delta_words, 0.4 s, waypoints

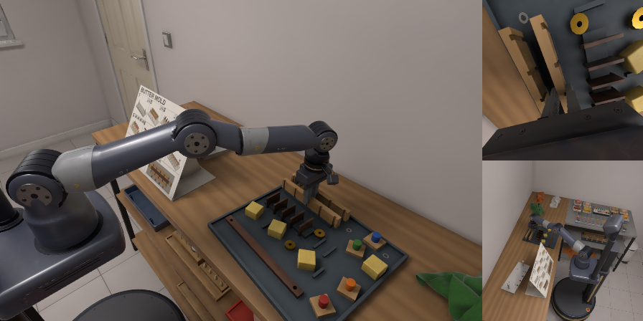R 214 596 651, 0 100 0, -81 0 -59, 16. Base. Camera 649, 0 57 82, 100 0 0

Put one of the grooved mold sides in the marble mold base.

R left 2 up 27 away 2 tipaway 0 close 7 B500500500
